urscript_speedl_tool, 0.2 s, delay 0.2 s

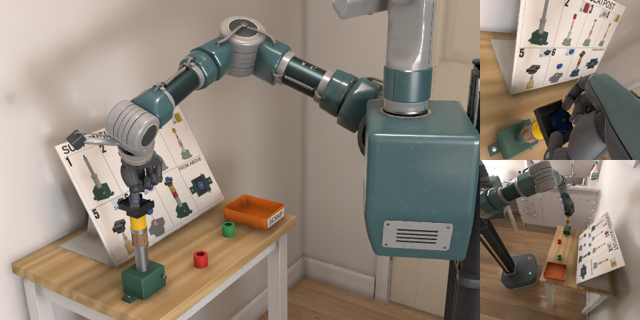R -222 509 1105, -1 100 1, -10 -1 99, 19, tips 17 23 106, 17 71 108, 6 44 74, -10 40 66, -21 39 60. Base. Camera 1469, -1 36 93, 100 3 0

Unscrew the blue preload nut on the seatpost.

speedl(in_tool([0.004, 0.004, -0.007, 0.00, 0.00, 0.00]), a=5)
rq_move(229)
set_thumb([0.005, 0.042, 0.005])
set_index([0.007, -0.047, -0.001])
set_middle([0.000, 0.000, 0.000])
set_ring([0.000, 0.000, 0.000])
set_little([0.000, 0.000, 0.000])
set_base([0.000, 0.000, 0.00])
